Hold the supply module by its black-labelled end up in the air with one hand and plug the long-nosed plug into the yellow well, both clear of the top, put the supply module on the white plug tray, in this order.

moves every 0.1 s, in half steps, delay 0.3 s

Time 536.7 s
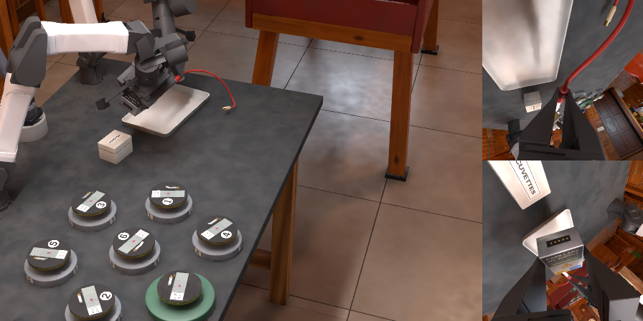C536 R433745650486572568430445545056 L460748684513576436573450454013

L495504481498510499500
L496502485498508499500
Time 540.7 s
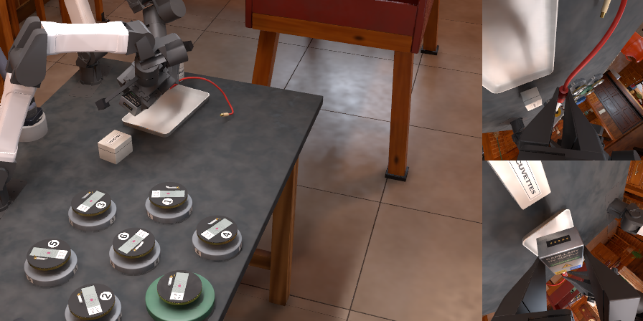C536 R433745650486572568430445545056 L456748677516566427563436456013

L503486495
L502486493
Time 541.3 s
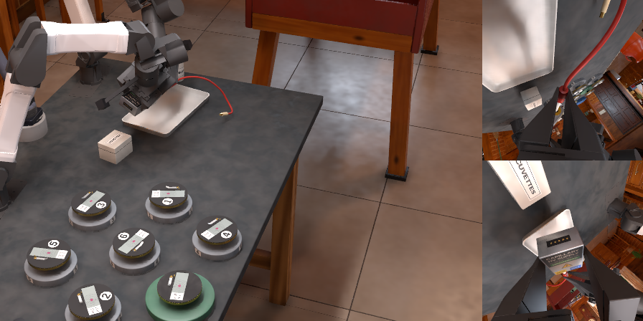C536 R433745650486572568430445544056 L455748677516566427562436456013

L495496491
L495496491
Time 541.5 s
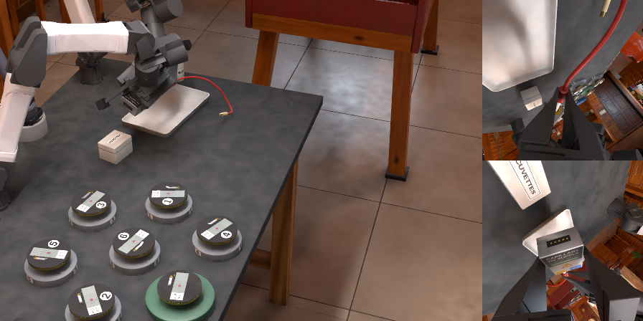C536 R433745650486572568430445544056 L455747676517566427562435456013

L496496493
hold
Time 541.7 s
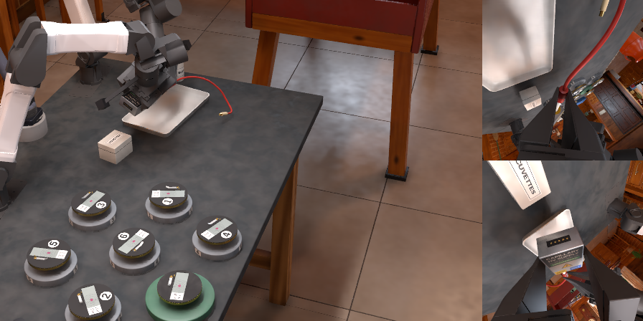C536 R433745650486572568430445544056 L455747675517566427562435456013

hold
hold
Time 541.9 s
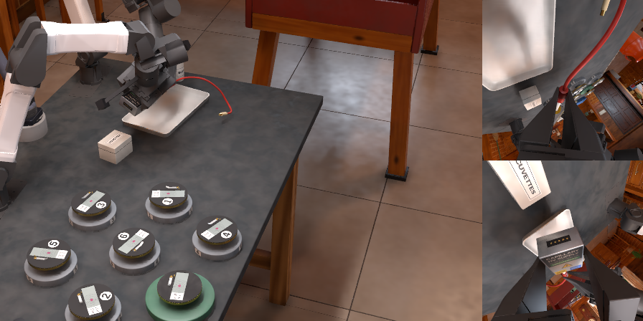C536 R433745650486572568430445544056 L454747675517566427562435456013

hold
hold
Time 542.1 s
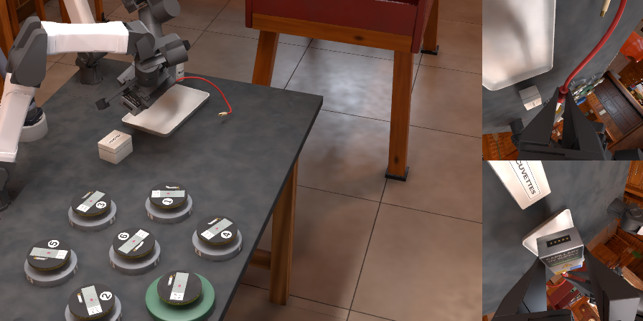C536 R433745650486572568430445544056 L454747675517566427562435456013

hold
hold
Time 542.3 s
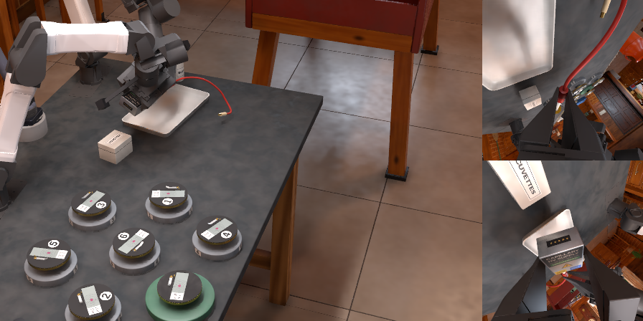C536 R433745650486572568430445544056 L454747675517566427562435456013

hold
hold
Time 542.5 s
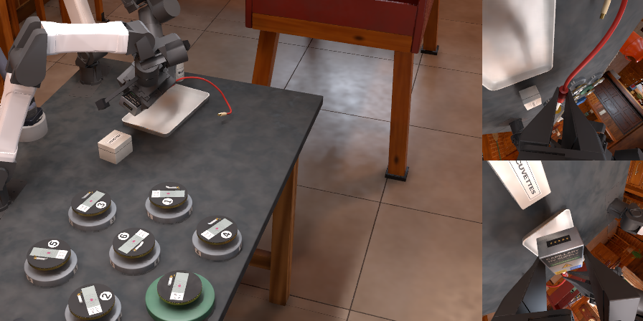C536 R433745650486572568430445544056 L454747675517566427562435456013

hold
hold
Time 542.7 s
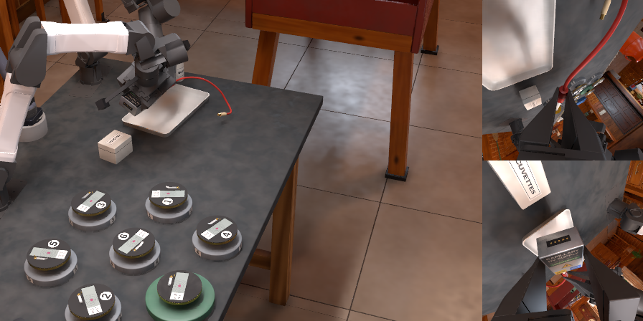C536 R433745650486572568430445544056 L454747675517566427562435456013

hold
hold
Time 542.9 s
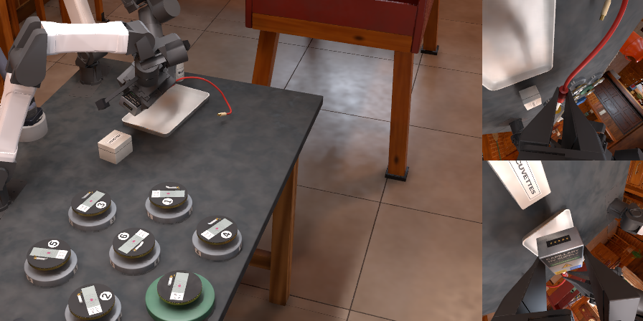C536 R433745650486572568430445544056 L454747675517566427562435456013

R505478517511498495500 L490494484496504499500
R510476522514496492500 L477490469494508502500
R515474527515496488500 L472490464492510502500
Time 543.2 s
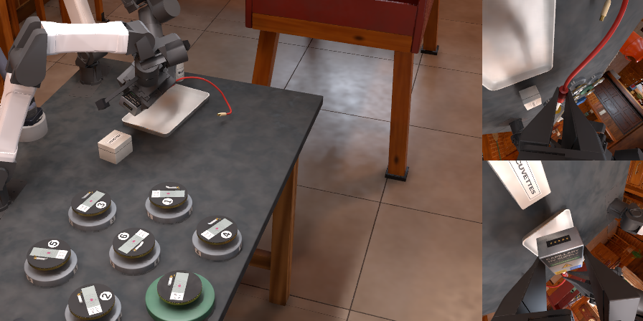C536 R433745650486572568430445544056 L454747675517566427562435456013

R522472529519496485500 L470490465490512503500
R534466541523494477500 L458484453486518504500
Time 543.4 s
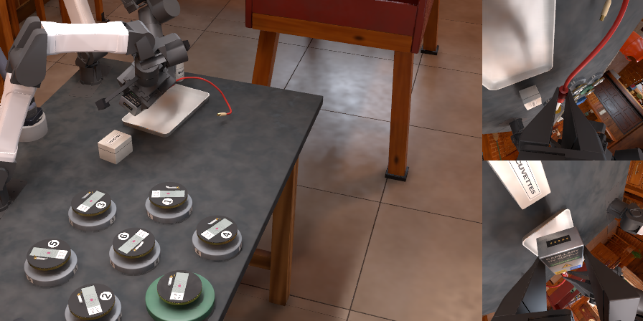C536 R433745650486572568429445544056 L454747674517566427562435456013

R543458553529490469500 L445480440483526507500
R556450564537488461500 L429476428478534510500
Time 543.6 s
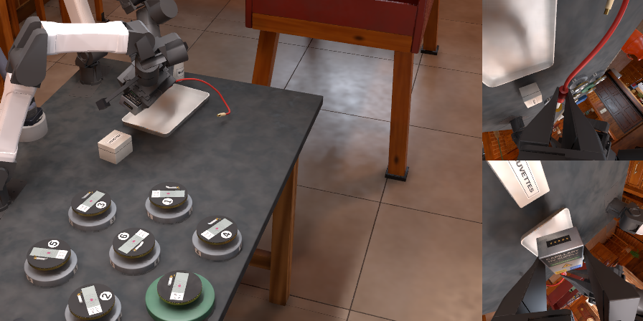C536 R433745650486571569429444543056 L452747672516566426562435456013

R570440575543486451500 L414470418473542514500
R581432588551482443500 L399464407467550517500
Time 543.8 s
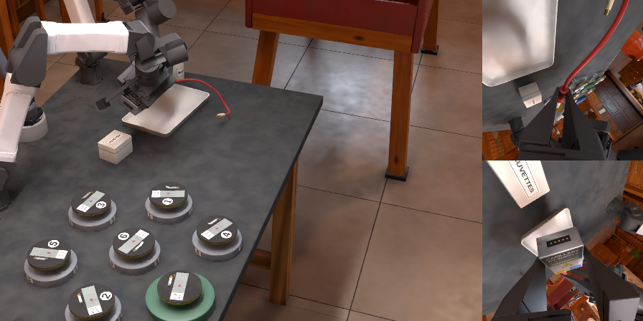C536 R433745651486571569429444543056 L451746671516565426562435456013

R590424598556480437500 L385458396463558518500
R593418599557480433500 L382456399461560519500
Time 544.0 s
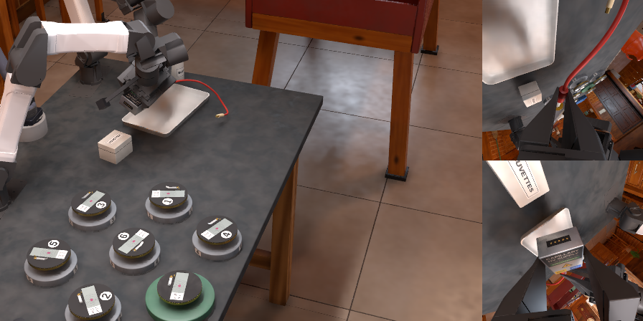C536 R433745651486571569429444543056 L450746669516565426563435457013

R595418599558480431500 L386456406462560521500
R595420599 L390458414464558520500
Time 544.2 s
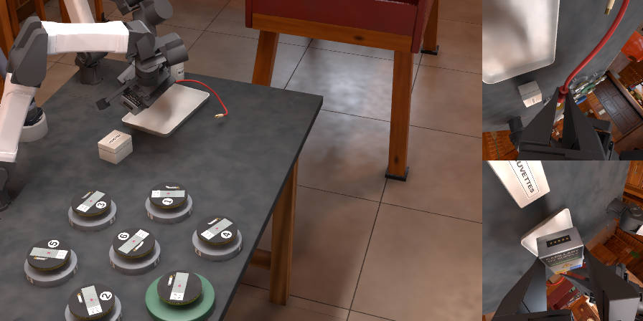C536 R433745651486570570428444542056 L449746668515565425563435457013

R592420596 L393460417
hold
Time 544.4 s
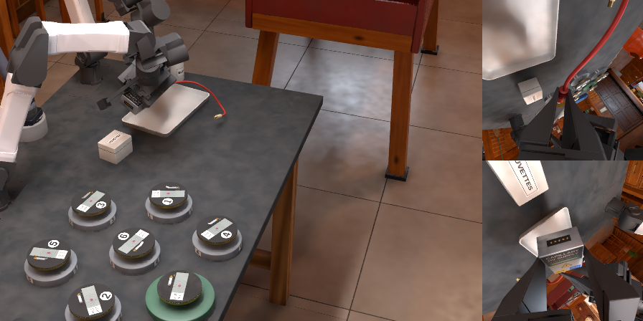C536 R434744652486570570428444541056 L447745666514564424562435456013

hold
hold
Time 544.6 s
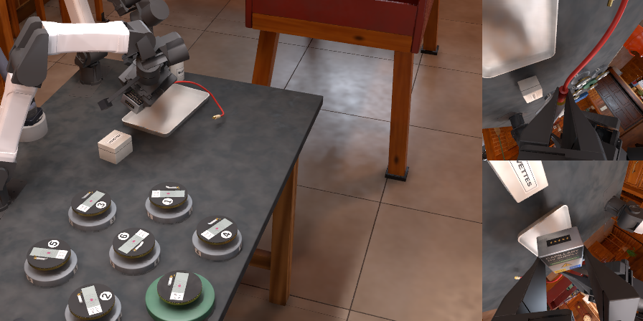C536 R434744653487569571427445540056 L447745665513563423562434456013

hold
R575432577545484444500 L400466411471548514500
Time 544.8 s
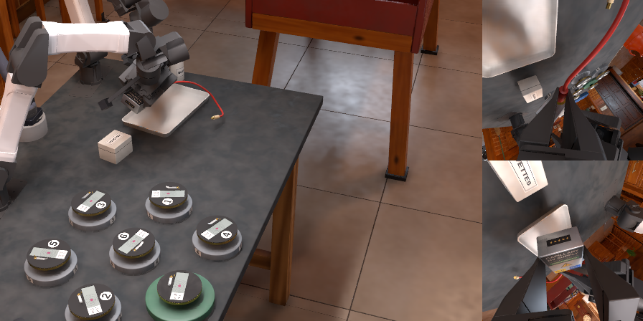C536 R434744653487569571427445541056 L447745665513563424562434456013

R562444562538488455500 L407470409478538510500
R549454551530492465500 L433478427483530507500
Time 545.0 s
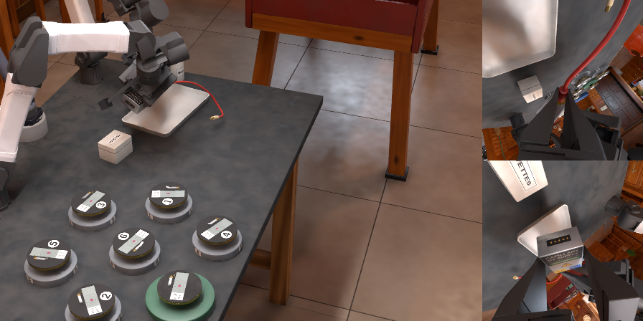C536 R434744653487569571427445541056 L447745665513563424562434456013

R538462542524494475500 L463486456486522504500
R526470528516498483500 L487492481490512501500
